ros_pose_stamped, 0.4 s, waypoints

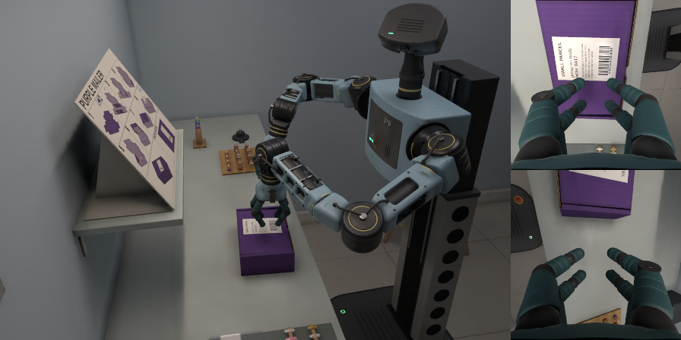R 426 -173 899, 33 17 -93, 94 -10 31, 30, tips 19 -23 131, 19 23 131, -19 23 131, -19 -23 131. L 466 52 886, 3 -8 -100, -99 11 -4, 28, tips 19 22 132, 19 -22 131, -19 -22 131, -19 22 131. Base. Camera 677 1056 1620, -15 -86 -49, -98 19 -4
right_pose: {position: {x: 0.4265, y: -0.1725, z: 0.8994}, orientation: {x: 0.719, y: 0.669, z: 0.182, w: 0.048}}
right_gripper: {position: 0.0303}
right_thumb: {thumb_x: 0.0185, thumb_y: -0.0232, thumb_z: 0.1310}
right_index: {index_x: 0.0186, index_y: 0.0233, index_z: 0.1314}
right_middle: {middle_x: -0.0186, middle_y: 0.0230, middle_z: 0.1311}
right_ring: {ring_x: -0.0186, ring_y: -0.0231, ring_z: 0.1309}
left_pose: {position: {x: 0.4659, y: 0.0520, z: 0.8859}, orientation: {x: 0.664, y: -0.746, z: 0.040, w: 0.014}}
left_gripper: {position: 0.0284}
left_thumb: {thumb_x: 0.0186, thumb_y: 0.0223, thumb_z: 0.1315}
left_index: {index_x: 0.0186, index_y: -0.0223, index_z: 0.1313}
left_middle: {middle_x: -0.0186, middle_y: -0.0221, middle_z: 0.1314}
left_ring: {ring_x: -0.0186, ring_y: 0.0216, ring_z: 0.1312}
base: {forward: 0.0000, left: 0.0000, turn_left: 0.000}

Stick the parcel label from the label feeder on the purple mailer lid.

right_pose: {position: {x: 0.4265, y: -0.1716, z: 0.8993}, orientation: {x: 0.719, y: 0.669, z: 0.181, w: 0.048}}
right_gripper: {position: 0.0305}
right_thumb: {thumb_x: 0.0185, thumb_y: -0.0230, thumb_z: 0.1307}
right_index: {index_x: 0.0186, index_y: 0.0231, index_z: 0.1313}
right_middle: {middle_x: -0.0186, middle_y: 0.0235, middle_z: 0.1309}
right_ring: {ring_x: -0.0186, ring_y: -0.0237, ring_z: 0.1312}
left_pose: {position: {x: 0.4868, y: 0.1698, z: 0.9154}, orientation: {x: 0.662, y: -0.744, z: 0.083, w: 0.035}}
left_gripper: {position: 0.0289}
left_thumb: {thumb_x: 0.0186, thumb_y: 0.0224, thumb_z: 0.1316}
left_index: {index_x: 0.0186, index_y: -0.0226, index_z: 0.1312}
left_middle: {middle_x: -0.0186, middle_y: -0.0220, middle_z: 0.1315}
left_ring: {ring_x: -0.0186, ring_y: 0.0223, ring_z: 0.1308}
base: {forward: 0.0000, left: 0.0001, turn_left: 0.000}
